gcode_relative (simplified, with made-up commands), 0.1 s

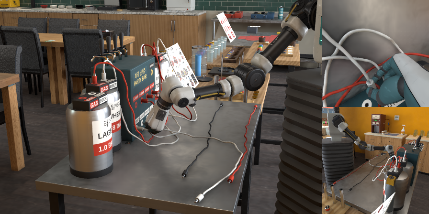R 586 -405 44, 2 -83 -56, 47 50 -73, 3, tips 17 33 125, 16 57 124, 7 45 63, -11 43 56, -22 42 51. Base. Camera 1260 1036 630, -42 -85 -30, -90 45 0

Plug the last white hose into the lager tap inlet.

G91 G1 X-3.7 Y-5.8 Z0.9 A0.3 B0.2 C0.8 S0.0
